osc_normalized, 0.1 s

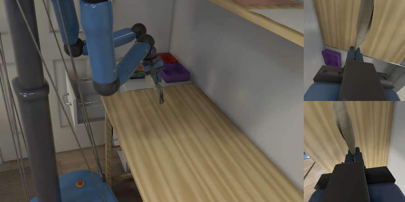R 457 -40 985, 33 -9 -94, 90 -26 34, 9. L 499 106 986, 33 -10 -94, -90 26 -34, 6. Base. Camera -253 -1108 1665, 46 72 -52, 86 -50 7

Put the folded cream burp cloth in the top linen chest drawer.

[0.000, 0.000, 0.000, 0.000, 0.000, 0.000, 0.88, 0.000, 0.000, 0.000, 0.000, 0.000, 0.000, 0.88, -0.031, 0.154, 0.011]
